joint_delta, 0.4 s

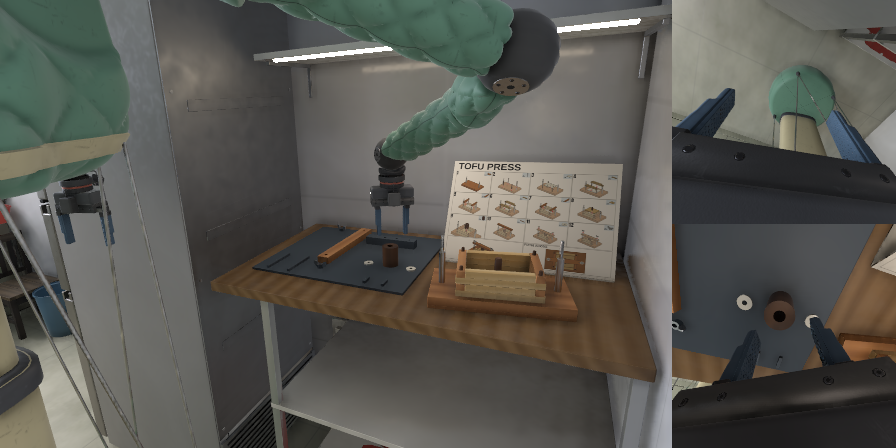R joints 48 63 -75 97 68 -69 19, 681 -469 912, 0 1 -100, 28 -96 -1, 60. L joints 24 61 -70 140 41 -86 74, 367 228 965, 0 0 -100, 0 -100 0, 110. Torso joints 945. Base. Camera -424 -631 1265, 92 27 -28, 26 -96 -5

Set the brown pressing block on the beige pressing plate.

R500484485482493513501500 L499500499500499501500500 B500500500
